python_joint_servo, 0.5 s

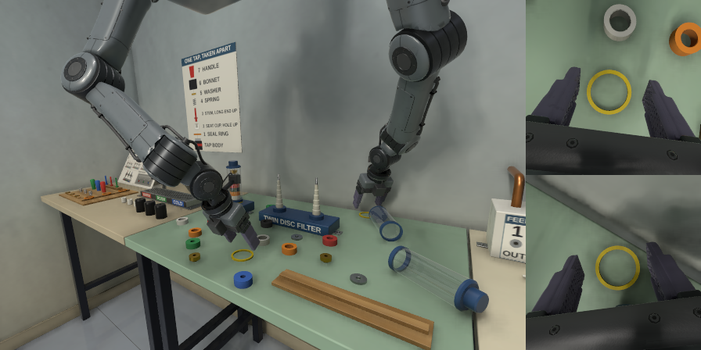R joints 28 17 -52 44 -26 -16 -151, 538 -146 846, 38 32 -87, 64 -77 0, 70. L joints -29 10 -67 77 56 -21 -156, 78 38 846, 53 0 -85, -1 -100 0, 70. Torso joints 701. Base. Camera -367 -381 1130, 78 60 -19, 60 -80 -4
right.servo_j([0.483, 0.293, -0.901, 0.772, -0.445, -0.281, -2.637])
right.gripper.move(0.070)
left.servo_j([-0.514, 0.173, -1.167, 1.337, 0.976, -0.369, -2.728])
left.gripper.move(0.070)
torso.move(0.701)
base.move(0.000, 0.000, 0.000)

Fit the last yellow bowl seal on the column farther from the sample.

right.servo_j([0.453, 0.280, -0.879, 0.792, -0.377, -0.331, -2.583])
left.servo_j([-0.489, 0.141, -1.148, 1.234, 0.936, -0.338, -2.666])
